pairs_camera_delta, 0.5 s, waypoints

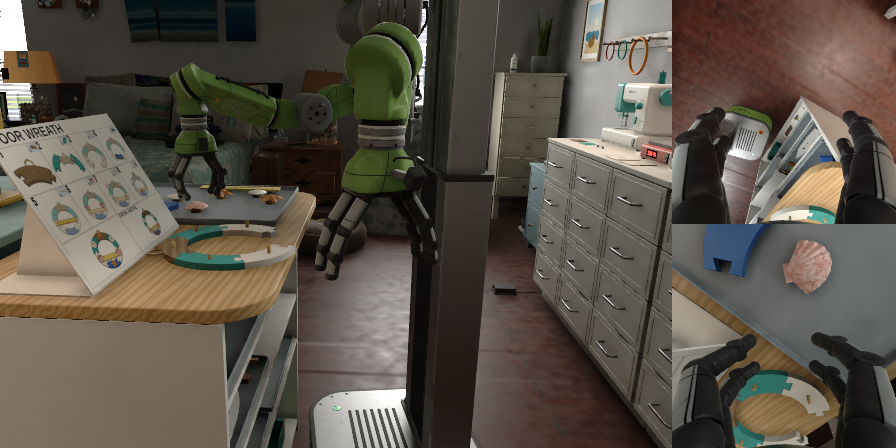R -331 -78 1331, 1 97 26, 79 -17 60, 60, tips 18 -38 146, 18 39 146, -18 38 146, -18 -38 146. L 55 46 737, -1 96 26, -91 10 -40, 126, tips 18 74 147, 18 -74 147, -18 -74 147, -18 74 147. Base. Camera 359, 1 -96 -26

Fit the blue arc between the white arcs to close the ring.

R: position x=-112 y=-16 z=+72 rotation rx=-0.1 ry=+35.3 rz=+10.1 grip=+1 thumb thumb_x=+0 thumb_y=+1 thumb_z=+0 middle middle_x=+0 middle_y=+0 middle_z=+0 ring ring_x=+0 ring_y=+0 ring_z=+0 | L: position x=+0 y=+0 z=+0 | base forward=+0 left=+0 turn_left=+0.0
